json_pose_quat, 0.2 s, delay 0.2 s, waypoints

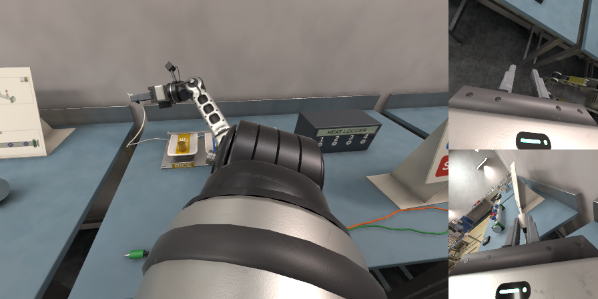R 482 -601 178, 97 20 -16, 13 -92 -38, 14. L 570 221 105, 12 -63 -77, -89 -41 20, 32. Base. Head -77 38. Camera 59 -84 422, 17 -77 -61, -98 -22 0
{"right": {"position": [0.482, -0.601, 0.178], "rotation": [0.191, -0.757, 0.069, -0.621], "gripper": 0.014}, "left": {"position": [0.570, 0.221, 0.105], "rotation": [0.256, 0.808, -0.480, 0.226], "gripper": 0.032}, "base": [0.000, 0.000, 0.000], "head": [-1.348, 0.661]}

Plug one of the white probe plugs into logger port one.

{"right": {"position": [0.418, -0.677, 0.198], "rotation": [0.142, -0.715, 0.152, -0.668], "gripper": 0.000}, "left": {"position": [0.570, 0.222, 0.106], "rotation": [0.261, 0.806, -0.481, 0.228]}}
